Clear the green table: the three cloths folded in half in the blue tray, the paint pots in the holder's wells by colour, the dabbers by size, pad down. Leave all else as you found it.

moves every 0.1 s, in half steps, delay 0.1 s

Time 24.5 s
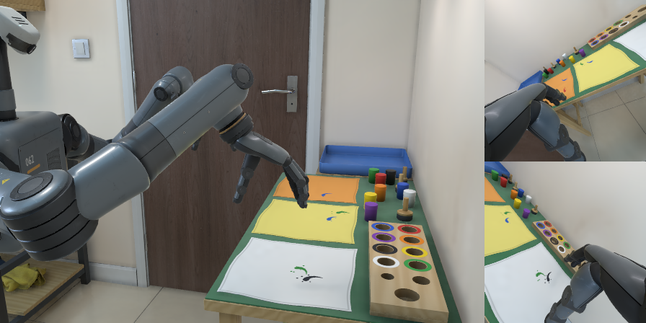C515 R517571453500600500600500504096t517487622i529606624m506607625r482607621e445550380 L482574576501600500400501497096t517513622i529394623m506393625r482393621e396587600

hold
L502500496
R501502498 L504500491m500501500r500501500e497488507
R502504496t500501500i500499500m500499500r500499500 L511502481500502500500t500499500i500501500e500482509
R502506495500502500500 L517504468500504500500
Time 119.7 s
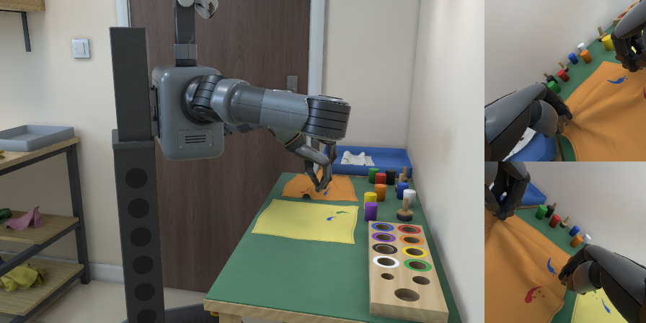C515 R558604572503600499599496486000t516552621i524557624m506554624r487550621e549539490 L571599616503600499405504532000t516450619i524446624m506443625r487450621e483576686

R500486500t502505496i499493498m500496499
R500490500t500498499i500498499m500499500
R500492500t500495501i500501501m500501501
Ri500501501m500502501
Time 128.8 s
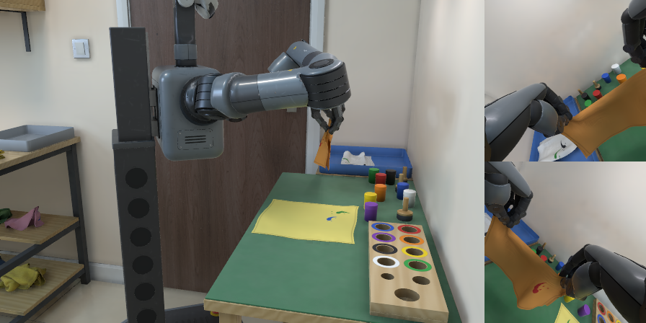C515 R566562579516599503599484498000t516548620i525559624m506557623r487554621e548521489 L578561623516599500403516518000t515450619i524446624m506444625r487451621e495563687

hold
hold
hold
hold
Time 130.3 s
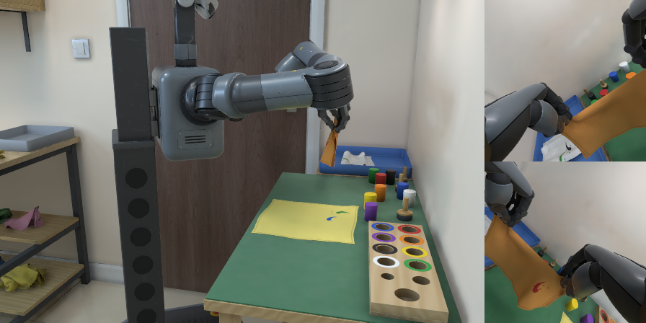C515 R572562584517599502599483499000t516548620i525559624m506557623r487554621e551522494 L585561628517598501403517516000t515450619i524447624m506444625r487451621e495562687

R555502544497496497500 L555502549503494497500
R558502548495496496500 L558502552502494496500
R559502548495498496500 L560502553502494496500
R560502551497498497500 L560504553502494496500
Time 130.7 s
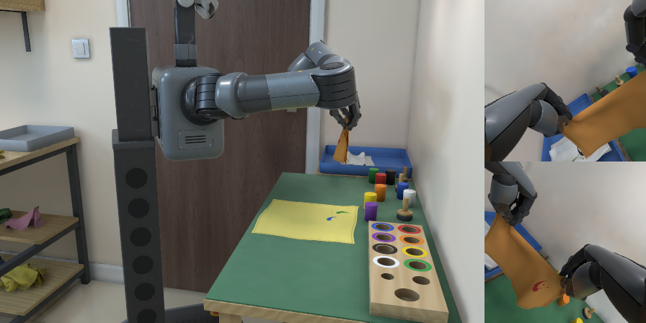C515 R583562593519598499598481502000t516548620i525559624m506557623r487554621e556523503 L596561638519598503403518513000t515450619i524447624m506444625r487451621e497560687

R561502549497496497500 L560504553502494496500
R559504548495496496500 L560504553502494496500
R559502548495496496500 L560504553502494495500
R559502548497496497500 L561504554502494495500
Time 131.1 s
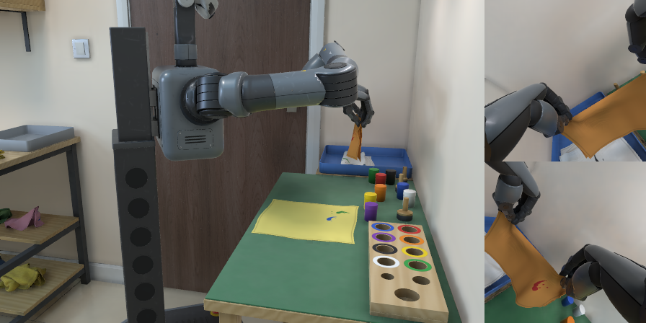C515 R595563603520598497598480505000t516548619i525559624m506557623r487554621e559523514 L607562647520598504402520510000t515450619i524447624m506444625r487451621e501557685

R561502549498496495500 L561504554
R561504549496496494500 L559504555503494497500e526476485
R559504548495496496500 L559502555504494495500e527474484
R559502548495496496500 L559502555502494495500
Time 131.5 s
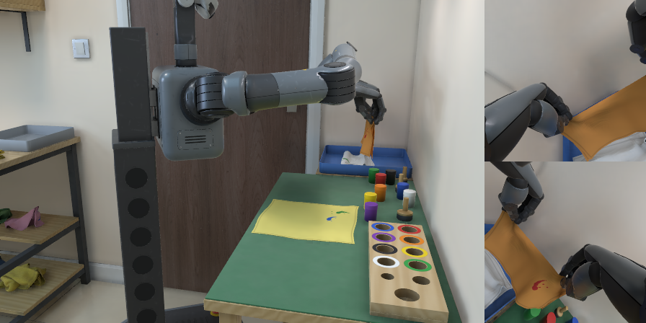C515 R608563614523597495597478508000t516548620i525559624m506557623r487554621e560524526 L620562658522597505403522507000t515450619i524447624m506444625r487451621e507553681

R560504547 L560506553502494496500
R557510543497498497500 L559508550502494496500
R554518537497496497500 L553516543502494495500
R548528530498498495500 L545526536
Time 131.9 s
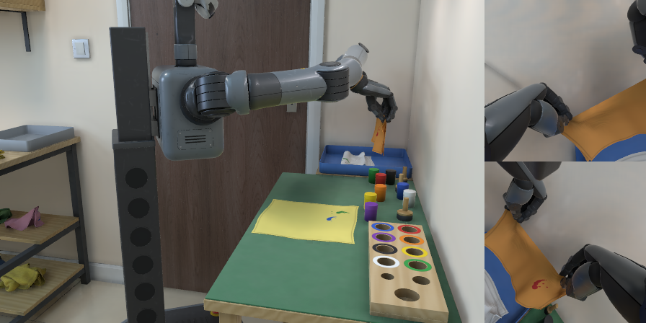C515 R622563626525597492596476511000t516548620i525559624m506557623r487554621e559524540 L635562670524597507403524502000t516450619i524447624m506444625r487451621e514548675

R536536518498498495500 L534536526
R525542509 L526542516503498499500
R517542501 L517542510
R513538495 L511538505
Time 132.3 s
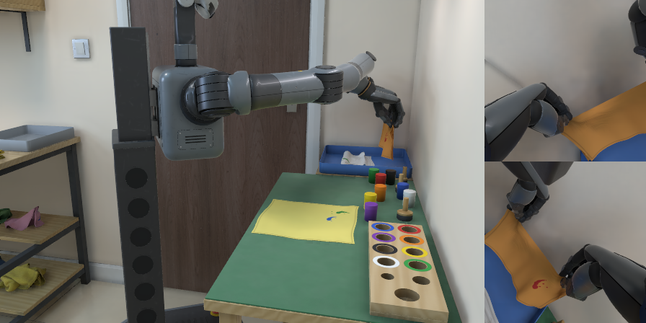C515 R630570631527596492596474513000t516548620i525559624m506557623r487554621e558527548 L643569675525596507403525501000t516450619i524447624m506444625r487451621e519545668

R509532495e499522502 L507532503e503504493
R506526496 L506526505e504502491
R506520496 L504516506
R504512495 L503510503
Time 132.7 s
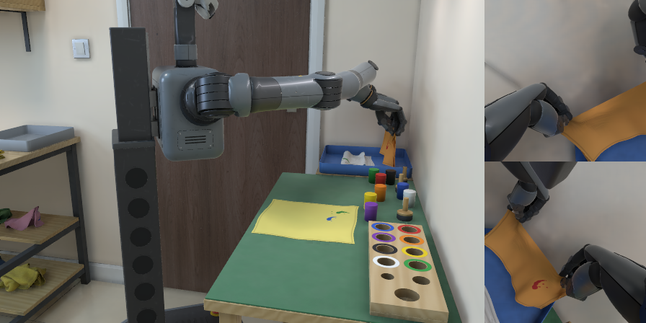C515 R632576631527596492596474513000t516548620i525559624m506557623r487554621e557531549 L645575675525596508403525501000t516450619i524447624m506444625r487451621e520546665

R502508496 L501508503
hold
hold
hold
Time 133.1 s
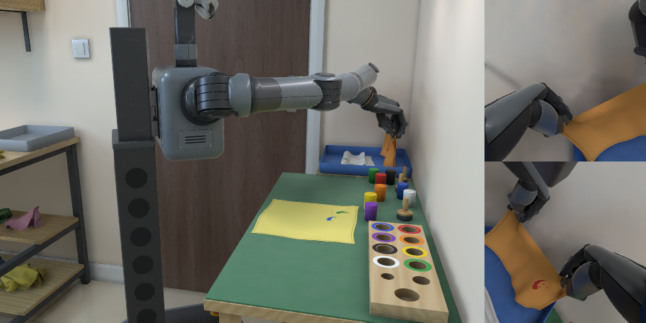C515 R632578631527596492596474513000t516548620i525559624m506557623r487554621e557531550 L645577675526596508403526501000t516450619i524447624m506444625r487451621e521546664

hold
hold
R497504497 L496504505
R495504498 L493506506
